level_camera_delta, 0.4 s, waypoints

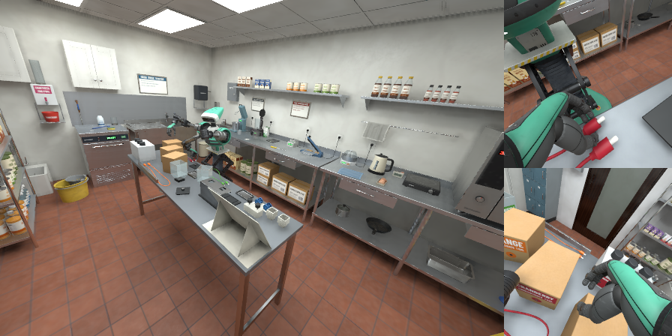R -873 546 2104, 18 97 -14, -62 0 -78, 31, tips 15 24 125, 24 70 126, 6 70 125, -10 40 66, -21 39 60. L -607 799 2032, 11 93 -35, -73 -16 -66, 27, tips 15 -25 125, 24 -68 126, 7 -67 125, -10 -39 62, -22 -40 56. Base. Camera 1679, 4 38 92, 100 -9 0

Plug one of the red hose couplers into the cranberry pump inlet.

R500500500500500500501m500499500r500500500l500500500 L502502502500500500499t500500500i500500500m499499500r500500504l500501503 B500500500
